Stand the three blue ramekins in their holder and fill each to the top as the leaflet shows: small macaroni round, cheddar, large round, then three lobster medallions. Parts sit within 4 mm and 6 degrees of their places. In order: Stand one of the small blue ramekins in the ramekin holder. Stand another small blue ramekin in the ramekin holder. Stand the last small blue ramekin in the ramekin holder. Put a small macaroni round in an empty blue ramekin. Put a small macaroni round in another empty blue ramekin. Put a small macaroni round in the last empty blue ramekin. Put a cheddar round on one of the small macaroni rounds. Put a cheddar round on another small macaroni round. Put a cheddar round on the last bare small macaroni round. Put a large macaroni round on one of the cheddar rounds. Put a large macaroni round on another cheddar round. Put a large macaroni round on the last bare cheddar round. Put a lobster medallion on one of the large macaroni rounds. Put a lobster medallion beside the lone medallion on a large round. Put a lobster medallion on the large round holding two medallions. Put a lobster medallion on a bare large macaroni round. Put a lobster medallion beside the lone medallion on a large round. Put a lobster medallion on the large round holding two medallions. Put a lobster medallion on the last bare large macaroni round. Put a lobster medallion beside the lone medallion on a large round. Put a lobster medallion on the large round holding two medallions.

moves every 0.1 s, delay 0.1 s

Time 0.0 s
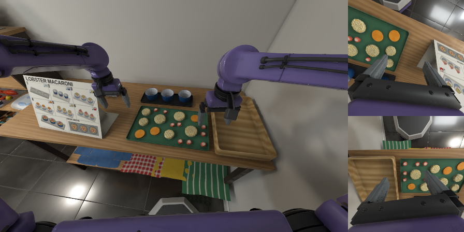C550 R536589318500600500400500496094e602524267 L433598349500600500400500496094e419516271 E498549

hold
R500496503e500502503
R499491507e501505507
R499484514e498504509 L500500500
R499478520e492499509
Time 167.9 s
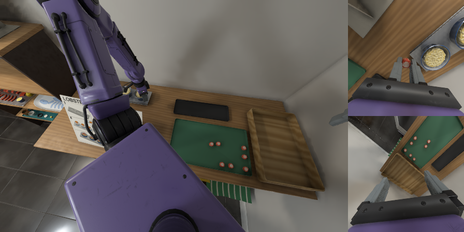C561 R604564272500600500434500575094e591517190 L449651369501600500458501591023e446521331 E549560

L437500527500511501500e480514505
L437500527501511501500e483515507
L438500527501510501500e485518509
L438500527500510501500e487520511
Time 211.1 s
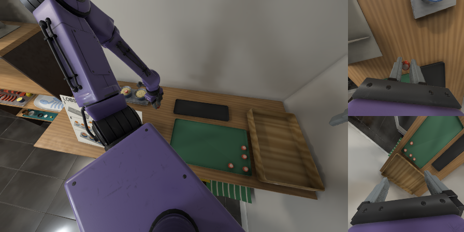C561 R604564272500600500434500575094e591517190 L467651357501600499558500581023e441521329 E549560

L445501533501490501500e497503501
L445500533501489501500e494506504
L444501532500489500500e492509506
L444501532500490500500e490512507
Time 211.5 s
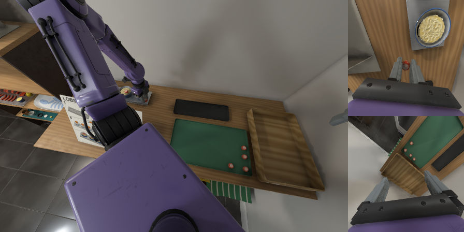C561 R604564272500600500434500575094e591517190 L447651369500600500547500588023e438523330 E549560

L444500532500490500500e489514508
L445500531500490501500e491516510
L445501531500489501500e495518514
L446502530500490501500e498522517
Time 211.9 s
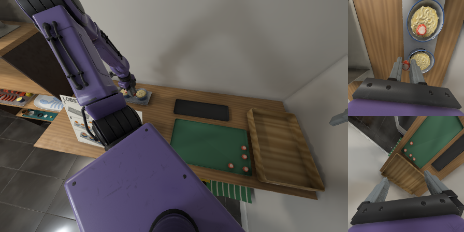C561 R604564272500600500434500575094e591517190 L429651379501600499536500593023e435527332 E549560

L451503528501490501500e500523518
L459505524501490500500e500524517
L470507518501491500500e502521515
L480508512501493500500e502517512
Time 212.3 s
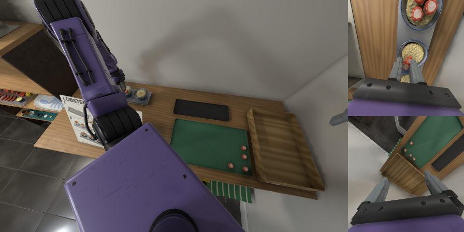C561 R604564272500600500434500575094e591517190 L410652390500600499524501597023e434535339 E549560

L490506506
hold
hold
hold
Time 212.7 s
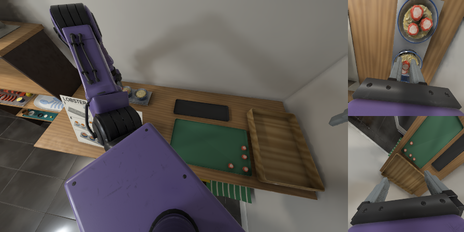C561 R604565272500600500434500575094e591517190 L405655393500600500517500598023e434540342 E549560

hold
hold
L500503500
L500505500
L500508500
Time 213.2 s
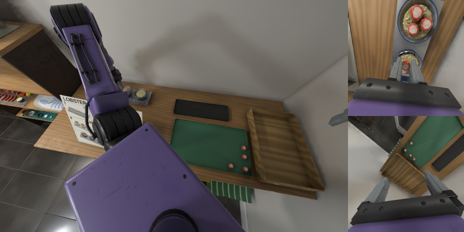C561 R604565272500600500434500575094e591517190 L405655393500600500518500598023e434540342 E549560

L500509500
L500509500
L500507500
L500505500
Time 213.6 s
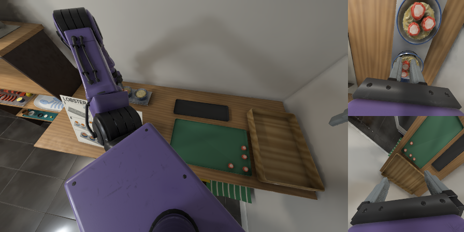C561 R604565272500600500434500575094e591517190 L405659393500600500518500598023e433543343 E549560

L500503499500500500510
L500501499500500500507
hold
L500500500
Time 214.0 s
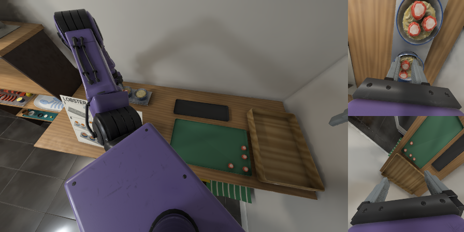C561 R604565272500600500434500575094e591517190 L405660393500600500518500598030e433544343 E549560

hold
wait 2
L502491499
L506484496
L518480489500499500500
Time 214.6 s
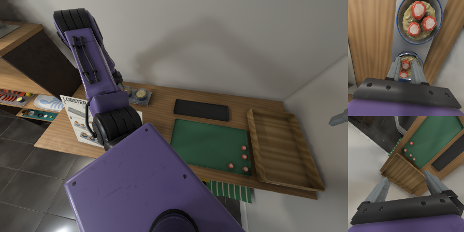C561 R604565272500600500434500575094e591517190 L405658393500600500518500598030e433543343 E549560

L532482481500497500500
L545485474499496500500
L553488470499496500500
L556490467499496500500
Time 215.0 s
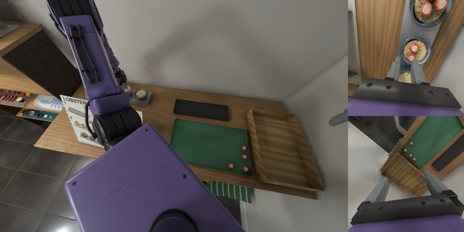C561 R604565272500600500434500575094e591517190 L420651384500600500513500599030e443530339 E549560

L557492466500495500500
L557493466500495500500
L558494466499495500500e537480485
L557494467499495500500e538482484
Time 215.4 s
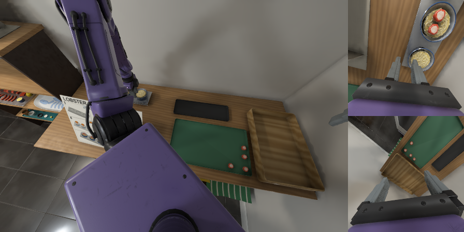C561 R604565272500600500434500575094e591517190 L438649374499600501508499600030e452522335 E549560

L556494467499495499500e537484483
L551494470500495499500
L544495474500495499500
L534496480499496499500
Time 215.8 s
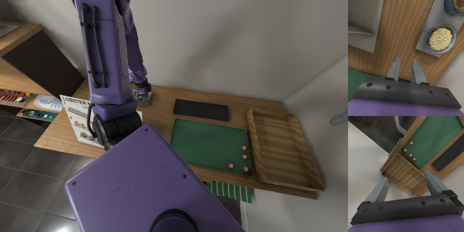C561 R604564272500600500434500575094e590517190 L458646362499600501501499600030e466516328 E549560

L524498486499497499500
L514499493
hold
hold
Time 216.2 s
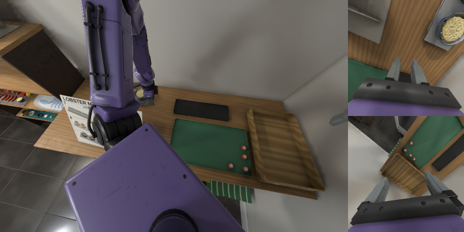C561 R604564272500600500434500575094e591517190 L466646357500600500498500600030e472514325 E549560

L500500500
hold
B500500499
B496500489
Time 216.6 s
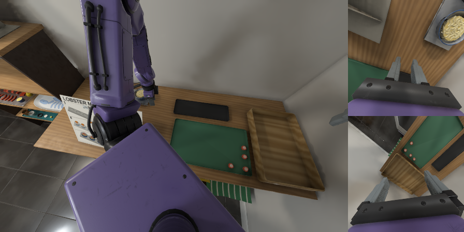C561 R604564272500600500434500575094e591517190 L466646357500600500498500600030e472514324 E549560

B491500474
B487500462
R499499495 L500498497 B488500463
B493500477
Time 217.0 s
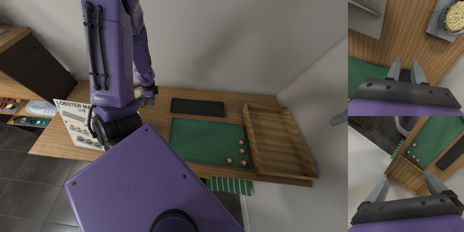C561 R604564272500600500434500575094e592517192 L466646357500600500498500600030e471514324 E549560

R501500501
R501501506 L500502503
hold
L499501501
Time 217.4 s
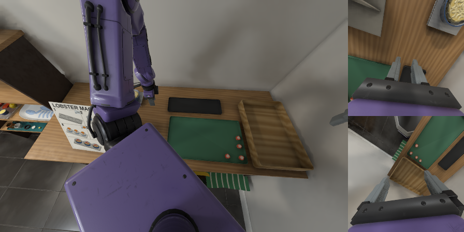C561 R604564272500600500434500575094e590517189 L466646357500600500498500600030e472513324 E549560

R499499497
hold
hold
hold
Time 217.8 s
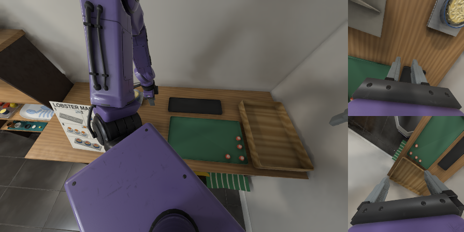C560 R604564273500600500434500575094e591517191 L467645357500600500498500600030e472514325 E549560

hold
hold
hold
L507500494
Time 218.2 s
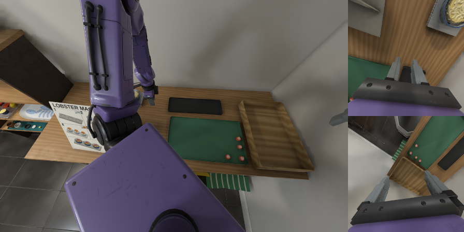C561 R604564272500600500434500575094e591517190 L467646357500600500498500600030e472514324 E549560

L516501489500499500503
L527502482500498500500
L532502478500497500500
L524501482e508497493
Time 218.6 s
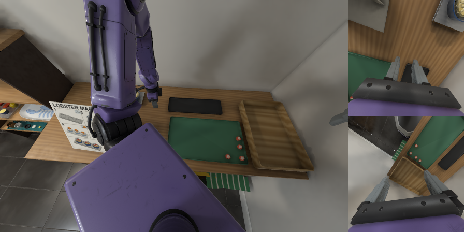C561 R604564272500600500434500575094e591517190 L473646353500600500496500600033e475513323 E549560

L512500491e492498500
Le480498504
Le478499506
Le478500505
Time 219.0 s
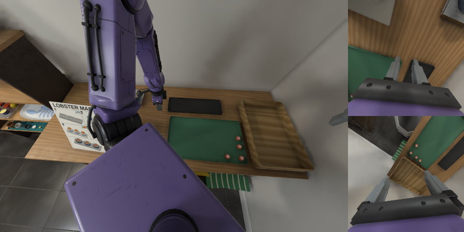C561 R604564273500600500434500575094e591517190 L478646349500600500495500600033e473512322 E549560

Le479501505
Le479501505
Le479502505
Le477503505
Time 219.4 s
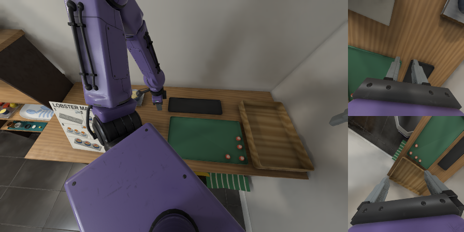C561 R604564273500600500434500575094e590517190 L478646349501600500495500600033e467512324 E549560

Le475504505
Le472505505
L499500500e469507505
L501500499e469509505
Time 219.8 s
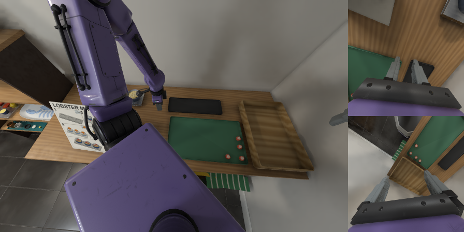C561 R604564272500600500434500575094e591517190 L478646349501600500495500600033e454514326 E549560

L516501489500499501500e494505505
L534502477500498501500e527498502
L548503468500497501500e552494498
L552503464500496500500e558495494
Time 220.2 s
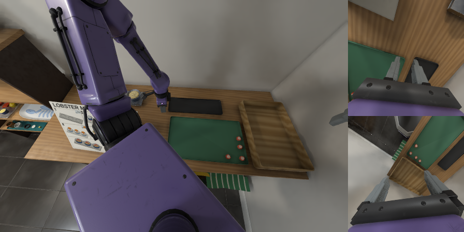C561 R604564272500600500434500575094e591517190 L488647343500600500492500600033e461514326 E549560

L553503464e556497490
L551503464500497499500e553499487
L550504464500497499500e549502484
L550504464500496499500e545504483
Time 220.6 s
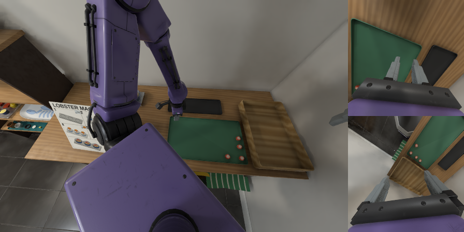C561 R604564273500600500434500575094e590517190 L504648332499600501489499599033e476514324 E549560

L551504464499497499500e541506482
L552503465499497499500e537507481
L552503464499497499500e535509481
L552503464499497499500
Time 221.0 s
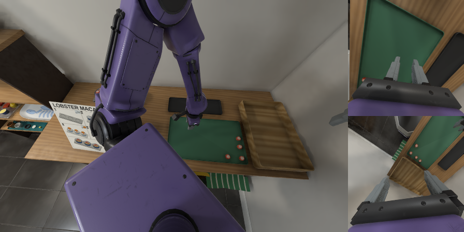C561 R604564273500600500434500575094e590517190 L523649319499600501485499599033e492515316 E549560

L551503464499497499500
L551504465500496499500
L551504464
L552504464499497499500
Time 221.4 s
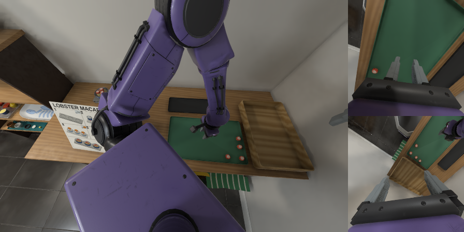C561 R604564273500600500434500575094e591517190 L542651305500600501480499598033e505519308 E549560

L552505464499497499500
L551507465499496500500e526523486
L549511466500497500500e526529493
L547516468500497499500e526535501
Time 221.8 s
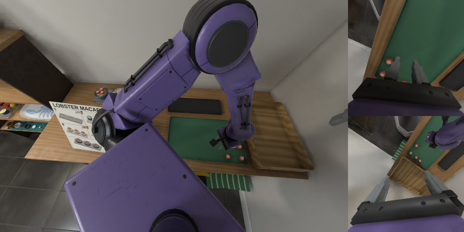C561 R604564273500600500434500575094e591517190 L563653291499600500476500597033e518529301 E549560

L539522474500497499500e524538504
L530527480e521538505
L518526488e515533507
L509522495e509525508
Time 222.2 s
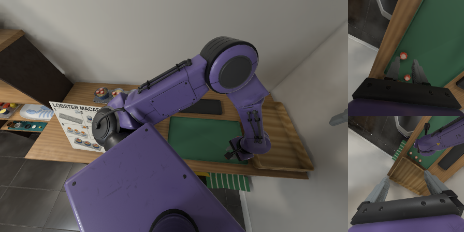C561 R604565273500600500434500575094e590517190 L575663282499600500473500596033e526543302 E549560

L502514499e504515507
hold
hold
hold
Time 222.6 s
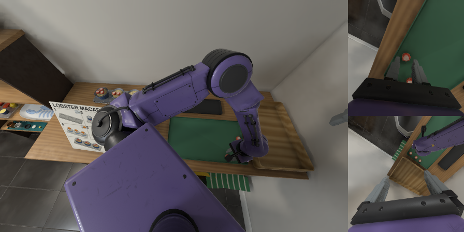C561 R604564272500600500434500575094e591517190 L576666282500600500473500596033e527547304 E549560

hold
L501506500
L502512501500499500500e503511503
L502516500e504516505
L502515501e503515506
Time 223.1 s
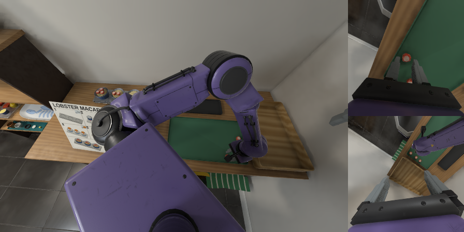C561 R604564273500600500434500575094e591517190 L576668282500600500473500596033e527549304 E549560

L501513500e502512504
L500510500e501510505
L500506500e500507505
Le499504506
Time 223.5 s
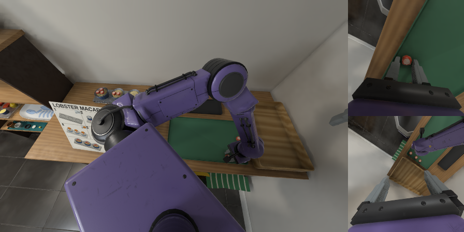C561 R604564273500600500434500575094e591517190 L577673282500600500472500596033e528555307 E549560

L500501500
hold
hold
L500500500500500499485
